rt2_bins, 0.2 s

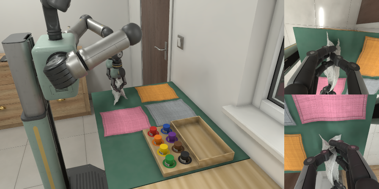R 357 123 113, 0 0 -100, -100 0 0, 0, tips 0 -3 141, 23 3 144, 0 14 148, -23 2 144. L 352 295 117, 1 1 -100, 100 0 1, 0, tips 0 5 142, 23 2 143, 0 -13 148, -23 1 143. Base. Camera 173 -1131 721, 23 86 -46, 96 -27 -2

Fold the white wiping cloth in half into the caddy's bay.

0 133 128 136 128 128 128 255 128 128 128 128 127 127 128 127 128 128 128 128 133 128 136 128 128 128 255 128 128 128 128 128 128 128 128 128 128 128 128 128 128 128
